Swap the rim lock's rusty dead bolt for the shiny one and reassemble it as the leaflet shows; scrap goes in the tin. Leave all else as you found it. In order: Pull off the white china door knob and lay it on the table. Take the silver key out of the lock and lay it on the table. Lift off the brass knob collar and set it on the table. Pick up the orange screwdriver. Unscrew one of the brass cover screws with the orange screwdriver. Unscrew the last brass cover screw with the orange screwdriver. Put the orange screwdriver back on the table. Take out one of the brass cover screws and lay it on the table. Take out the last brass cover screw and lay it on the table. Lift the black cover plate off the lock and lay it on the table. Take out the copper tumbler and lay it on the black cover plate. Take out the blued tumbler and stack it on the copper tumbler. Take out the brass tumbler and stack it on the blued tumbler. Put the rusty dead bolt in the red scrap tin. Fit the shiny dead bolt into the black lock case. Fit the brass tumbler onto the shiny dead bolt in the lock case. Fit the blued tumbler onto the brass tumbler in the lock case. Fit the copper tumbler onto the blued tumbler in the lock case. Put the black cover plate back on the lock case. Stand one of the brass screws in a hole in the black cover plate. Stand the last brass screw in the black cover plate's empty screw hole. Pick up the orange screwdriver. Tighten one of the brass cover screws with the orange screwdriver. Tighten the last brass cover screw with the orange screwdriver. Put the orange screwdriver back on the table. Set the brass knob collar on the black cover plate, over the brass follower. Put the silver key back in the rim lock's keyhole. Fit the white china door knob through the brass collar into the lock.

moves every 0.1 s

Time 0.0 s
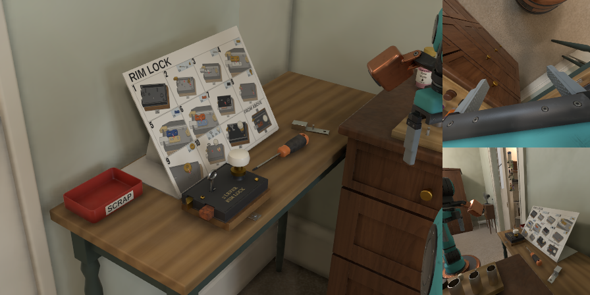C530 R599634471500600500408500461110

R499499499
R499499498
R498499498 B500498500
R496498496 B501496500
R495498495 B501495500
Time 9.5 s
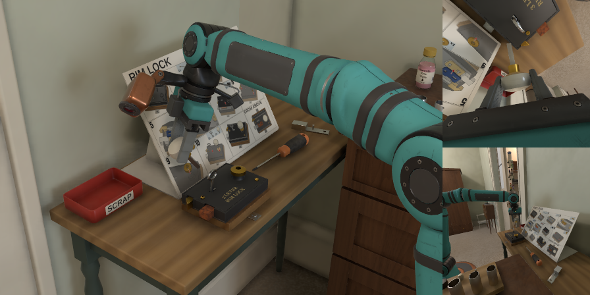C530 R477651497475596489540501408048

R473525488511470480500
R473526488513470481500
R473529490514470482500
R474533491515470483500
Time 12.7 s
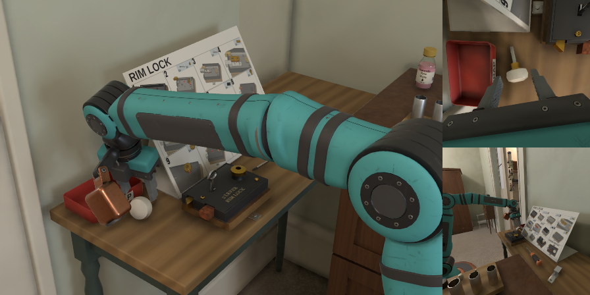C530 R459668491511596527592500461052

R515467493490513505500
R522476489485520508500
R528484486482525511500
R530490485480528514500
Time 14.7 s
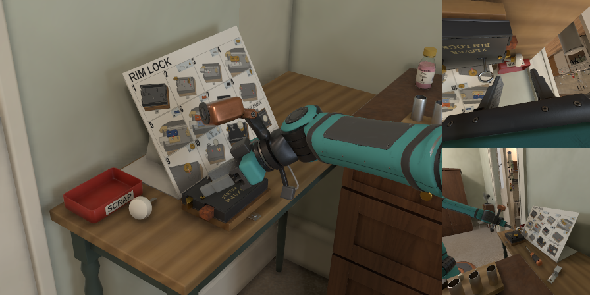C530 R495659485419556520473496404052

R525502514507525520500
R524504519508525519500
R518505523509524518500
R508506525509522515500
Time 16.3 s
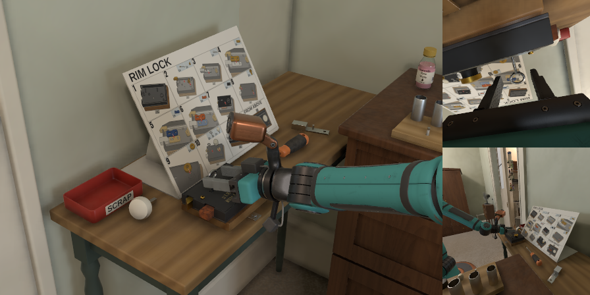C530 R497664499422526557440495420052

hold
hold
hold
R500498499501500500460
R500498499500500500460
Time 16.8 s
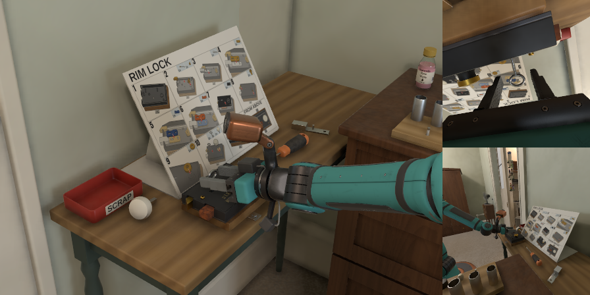C530 R495664500422526557440495420052

R500499499500500500460
R501499499500500500469
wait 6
R500499499
hold
hold
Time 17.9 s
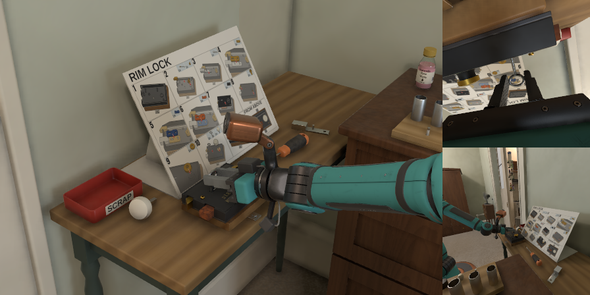C530 R495664499422526557440495420029

R500489499
R500478499
R500468499
R500465498500498499500
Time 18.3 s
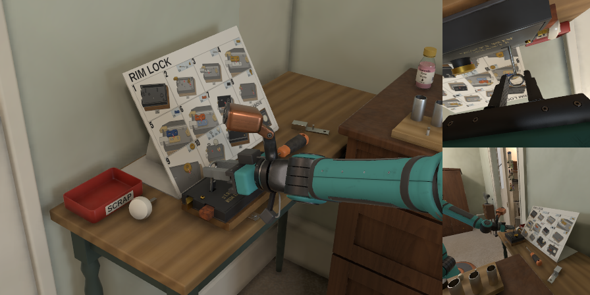C530 R495659499422526557440495420029

R497463497498491497500
R495463495496485493500
R492463492494479490500
R488466489494475487500
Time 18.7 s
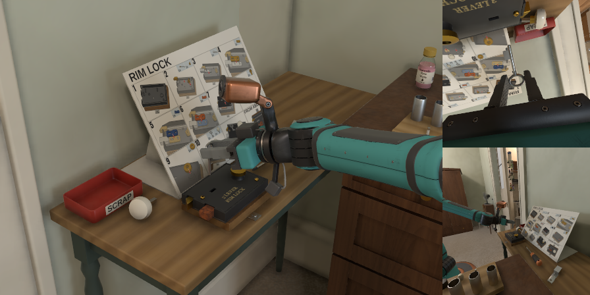C530 R493645498416534542454496411029

R484470486494473485500
R480475485495471484500
R477479483496471484500
R475484482497470484500
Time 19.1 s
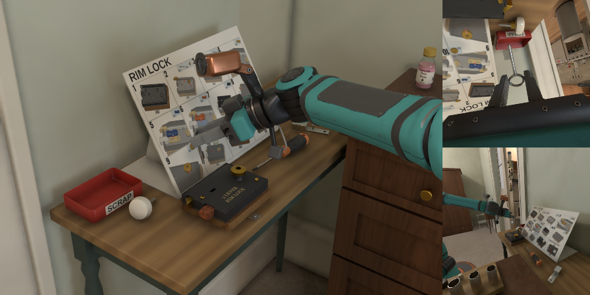C530 R486637493415551513483497402029

R473489482498470484500
R472494482500469483500
R472498482501469483500
R473501482503469483500
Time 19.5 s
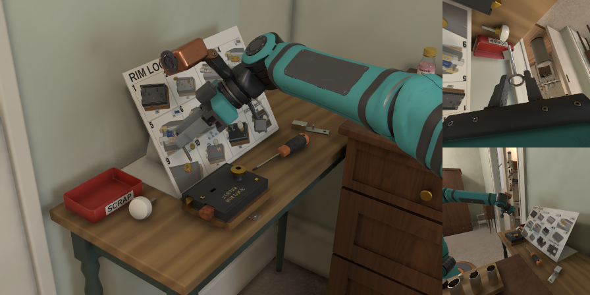C530 R478636488427567487516497401029

R473504483504468484500
R474507484506468484500
R474510485507467484500
R476513486509467485500
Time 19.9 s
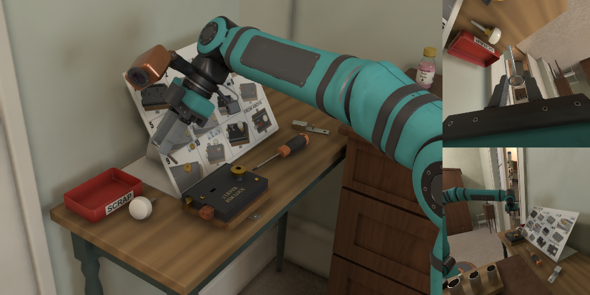C530 R469638483449580469549498413029

R477515487510467485500
R478518488512467486500
R479520490514466487500
R480523491515466488500
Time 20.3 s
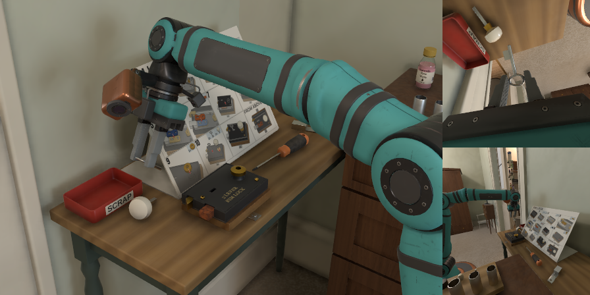C530 R462645479475591467578499437029

R481526493516465490500
R483529494517465491500
R484532496519465493500
R486534497520465494500
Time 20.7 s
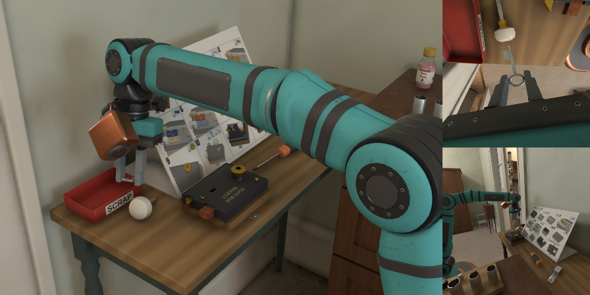C530 R456654478493597478595500467029

R488537498521464497500
R489541500521464499500
R490545501520464501500
R492549502520464502500
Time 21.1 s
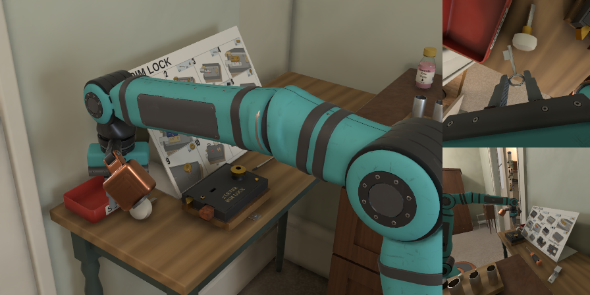C530 R452669478499600503599501513029

R494547502517469503500
R496541501513477503500
R498529500508486503500
hold
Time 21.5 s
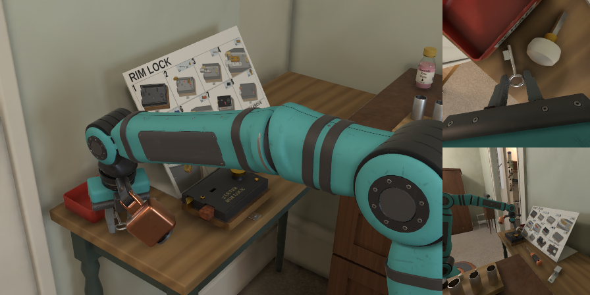C530 R450682478494599516593500538029

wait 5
R502498500
hold
hold
hold
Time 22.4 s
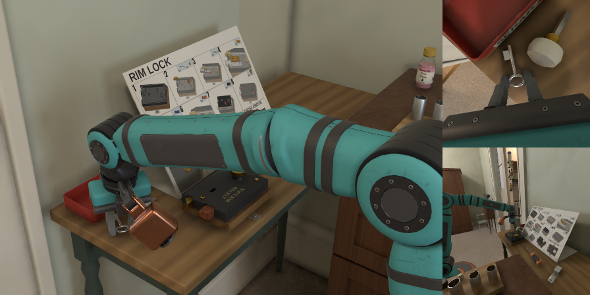C530 R450683478493598516592500539029

R501499500500500500514
hold
hold
hold
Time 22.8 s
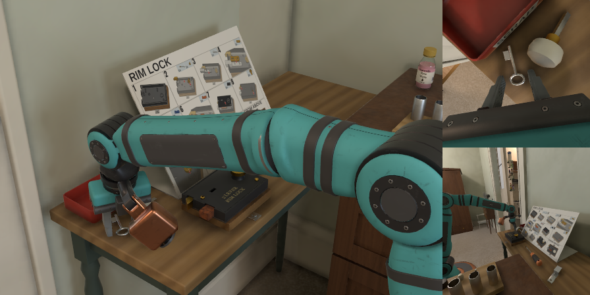C530 R450683478493598516592500539043

R501495499
R501484499
R502471500
R505463502500501500503
